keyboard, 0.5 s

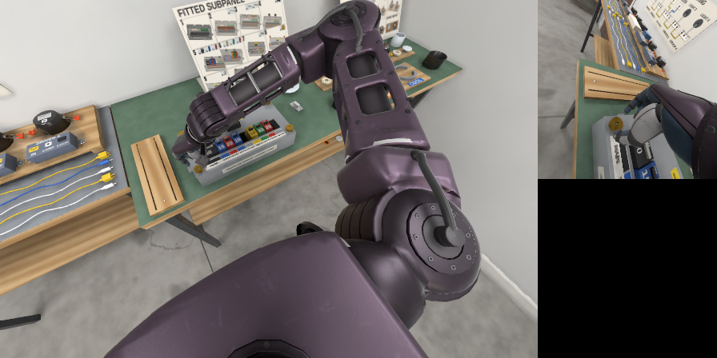R -205 420 271, 0 100 0, -99 0 17, 21, tips 12 16 104, 13 63 106, 5 36 62, -8 34 55, -18 33 50. Base. Camera 1372, 0 88 47, 100 0 0

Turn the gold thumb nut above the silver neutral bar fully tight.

> a40 r6 w69 q22
